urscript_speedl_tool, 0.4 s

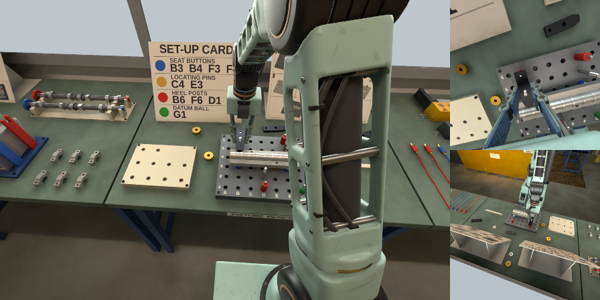R 53 539 497, 0 100 -1, 100 0 -7, 28. Base. Camera 625, 0 77 63, 100 0 0

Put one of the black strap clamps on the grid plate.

speedl(in_tool([0.000, 0.000, 0.003, 0.00, 0.00, 0.00]), a=5)
rq_move(185)
set_base([0.000, 0.000, 0.000])
